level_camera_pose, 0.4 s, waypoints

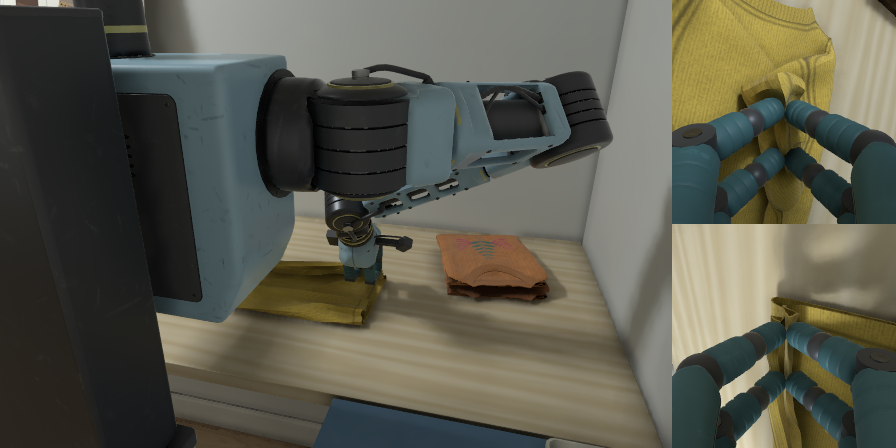R 50 422 813, 18 79 58, -23 61 -76, 0, tips 19 -6 132, 19 9 131, -19 8 131, -19 -6 132. L -234 412 867, -34 78 52, 5 -54 84, 0, tips 17 8 131, 19 -8 131, -19 -7 131, -19 8 131. Base. Camera 465, -1 38 93, 100 2 0
R513606453518579558477561424000t500500500i500500500m500500500r500500500 L442603467466578552505446584000t500500500i500500500m500500500r500500500 B500500500

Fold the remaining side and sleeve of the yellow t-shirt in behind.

Rt500531478i500458466m500460465r500543462 L440606463467577554498442581000t501469479i500541466m500539467r500460466
